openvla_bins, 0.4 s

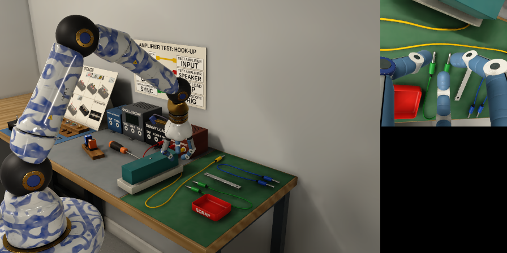R -39 93 1190, -2 79 61, 81 -34 47, 25, tips 0 -25 145, 16 9 145, -16 9 145. Base. Camera 631, -1 -94 -35

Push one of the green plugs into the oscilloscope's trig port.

182 151 122 151 77 114 50 128 126 132 140 135 134 116 135 134 128 128 128
